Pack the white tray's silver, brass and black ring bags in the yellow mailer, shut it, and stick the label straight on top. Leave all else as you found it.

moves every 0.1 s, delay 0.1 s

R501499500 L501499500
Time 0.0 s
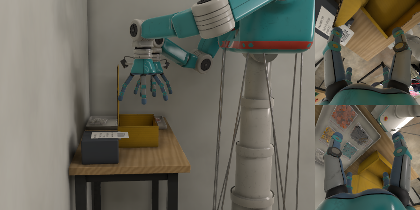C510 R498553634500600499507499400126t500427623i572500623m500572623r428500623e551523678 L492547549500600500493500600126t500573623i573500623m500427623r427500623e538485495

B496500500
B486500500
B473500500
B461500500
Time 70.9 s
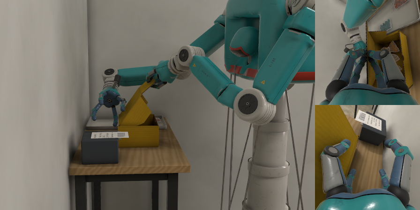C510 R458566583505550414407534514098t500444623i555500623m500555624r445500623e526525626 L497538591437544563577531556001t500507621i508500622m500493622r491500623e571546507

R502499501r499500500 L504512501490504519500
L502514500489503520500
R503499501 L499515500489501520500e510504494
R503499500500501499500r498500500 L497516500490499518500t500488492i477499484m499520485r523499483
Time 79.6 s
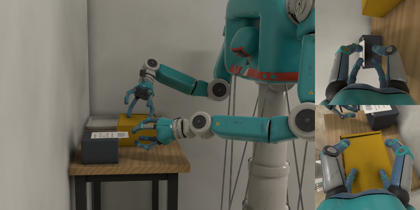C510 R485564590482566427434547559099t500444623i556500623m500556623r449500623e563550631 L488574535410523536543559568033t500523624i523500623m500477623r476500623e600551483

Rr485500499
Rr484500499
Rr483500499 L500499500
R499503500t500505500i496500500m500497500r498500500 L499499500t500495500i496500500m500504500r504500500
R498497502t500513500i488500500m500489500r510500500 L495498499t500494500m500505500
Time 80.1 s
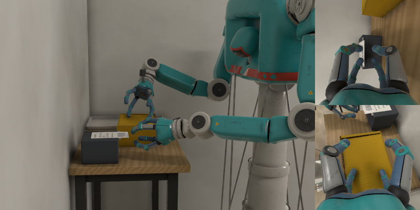C510 R485564590482566427434547559099t500444623i556500623m500556623r448500624e563550631 L488574535410523537543559568033t500523624i523500623m500477623r476500623e600551483

R496488505m500489500 L489497497t500494500i495500500m500505500r505500500
R491478515499501500500t500509500i488500500m500489500r511500500 L486497497499500500500t500494500i495500500m500505500r505500500
R488475526499502498500t500505500i488500500m500489500r512500500 L486498498t500494500i495500500m500505500r505500500
R485486535498504496500t500503500i488500500m500488500r512500500 L488499499t500494500i495500500m500505500r505500500
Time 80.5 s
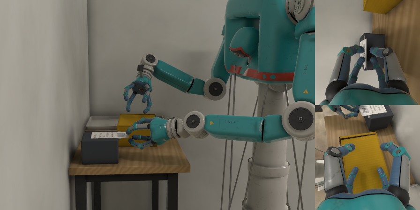C510 R482558595482566427435548559075t500456623i544500623m500545623r458500624e560550633 L483574534410523536543560568021t500516624i518500623m500482623r481500623e596551483

R484498539498505495500t500504500i488500500m500488500r512500500 L491499499t500494500i495500500m500506500r505500500
R487503532499504496500t500511500i488500500m500488500r513500500 L494499499t500494500i495500500m500506500r505500500
R491502522500503497500t500512500i487500500m500487500r508500500 L497498500t500494500i495500500m500506500r505500500
R496500511t500512500i494500500m500492500r506500500 L499498500t500494500i495500500r505500500
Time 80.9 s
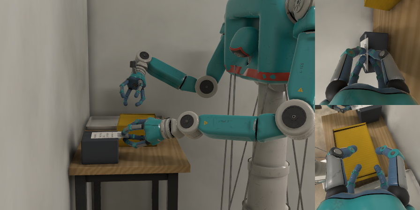C510 R477557608482566427441553562059t500461623i532500623m500533624r469500624e554548640 L480574534410523536543560568009t500510624i514500623m500487624r486500623e592550483

R499499504t500511500i494500500m500494500r505500500 Lt500494499i495500500m500501499r505500500
Rt500505500m500496500 Lt500497499i494500500r506500500
Rt500505500 Li499500499r506500499
Rt500503499i493500498m500493498r506500498 Lm500501499r507500499
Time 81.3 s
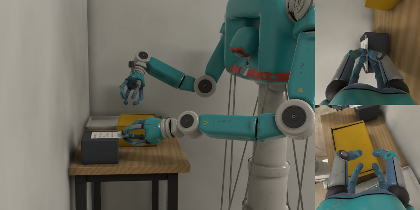C510 R475557611481566427443553563036t500475623i524500624m500524624r477500624e552547642 L480574534410523537543560568006t500507625i509500624m500488624r491500624e591550483

Rt500502500i499500500m500499500r500500499 Lt500492496i492500496m500508497r507500496
L502497500t500487493i485500492m500515492r513500491
L504494500t500483490i480500488m500520489r518500487
Rm500501500 L507494500m500517489
